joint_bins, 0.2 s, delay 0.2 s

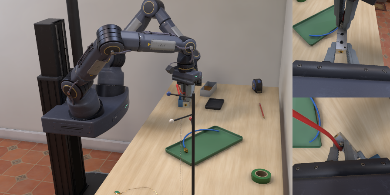R joints 10 42 40 82 -45 78 158, 523 -129 139, 0 0 -100, -87 49 0, 12. L joints -16 44 -7 94 63 47 59, 516 -64 122, 9 -85 -52, -99 -10 0, 25. Torso joints 449. Camera 818 -1571 734, -29 88 -37, 96 29 -4

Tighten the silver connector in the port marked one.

128 129 128 128 128 128 128 66 128 128 128 128 128 128 128 0 128
